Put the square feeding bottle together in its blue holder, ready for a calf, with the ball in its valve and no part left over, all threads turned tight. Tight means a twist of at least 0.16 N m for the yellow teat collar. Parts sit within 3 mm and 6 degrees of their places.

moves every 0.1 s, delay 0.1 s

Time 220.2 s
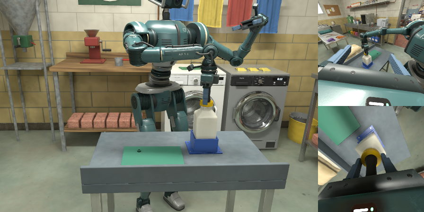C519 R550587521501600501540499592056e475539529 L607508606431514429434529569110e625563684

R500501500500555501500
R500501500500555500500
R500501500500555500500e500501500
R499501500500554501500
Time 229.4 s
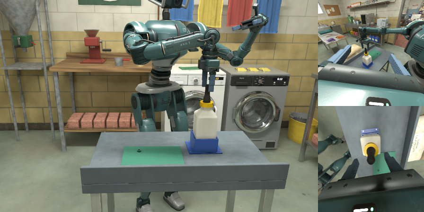C519 R550570521500600500518500402075e478534529 L607508606431514429434529569110e625563684

R489482510e486479498
R488493512e486489498
R489492512500500499500e483478499
R488492513e479455503
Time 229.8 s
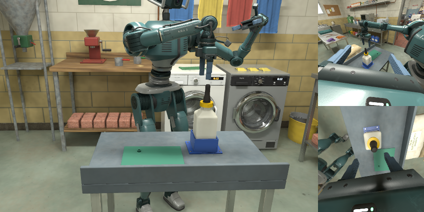C519 R546560524500600500518500402075e473524528 L607508606431514429434529569110e625563684

R484493516e475434511
R479494519e475433517
R478496519e478446519
R481497516e484463516
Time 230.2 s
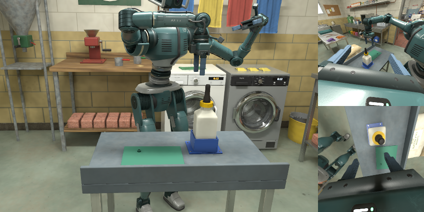C519 R540557531501600499518499402075e464501532 L607508607431514429434529569110e625563684

R487498511e489477512
R493499506e494489506
R498500502
hold
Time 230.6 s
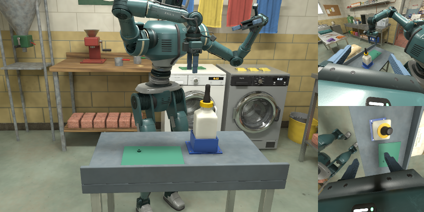C519 R534556536501600500518500402075e459490537 L607508607431514429434529569110e625563684

hold
hold
hold
hold
